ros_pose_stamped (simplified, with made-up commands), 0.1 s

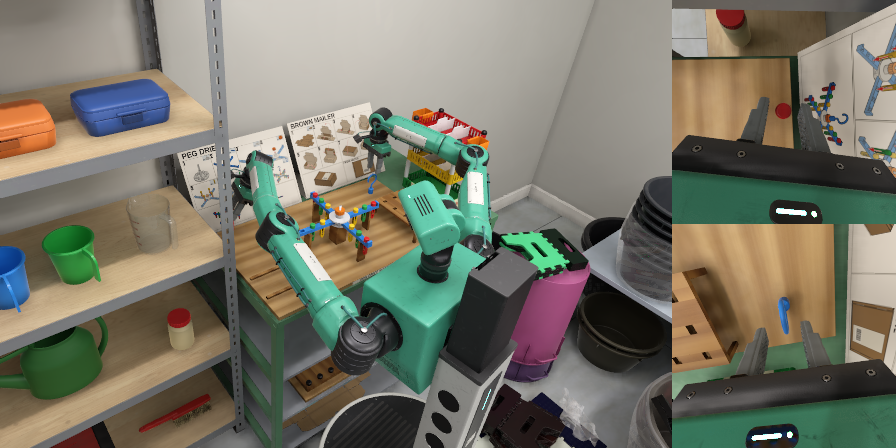R 663 -498 133, 1 0 -100, 99 -16 1, 38. L 814 72 93, 18 47 -87, 94 -34 1, 34. Base. Camera -418 921 1166, 53 -60 -60, -71 -70 7
right_pose: {position: {x: 0.6626, y: -0.4984, z: 0.1334}, orientation: {x: 0.761, y: 0.648, z: 0.003, w: 0.002}}
right_gripper: {position: 0.0382}
left_pose: {position: {x: 0.8138, y: 0.0717, z: 0.0933}, orientation: {x: -0.790, y: -0.557, z: -0.214, w: 0.144}}
left_gripper: {position: 0.0343}
base: {forward: 0.0000, left: 0.0000, turn_left: 0.000}

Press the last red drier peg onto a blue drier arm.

right_pose: {position: {x: 0.6626, y: -0.4982, z: 0.1335}, orientation: {x: 0.761, y: 0.648, z: 0.003, w: 0.002}}
left_pose: {position: {x: 0.8138, y: 0.0721, z: 0.0934}, orientation: {x: -0.790, y: -0.557, z: -0.214, w: 0.144}}
left_gripper: {position: 0.0003}
base: {forward: 0.0000, left: -0.0001, turn_left: 0.000}
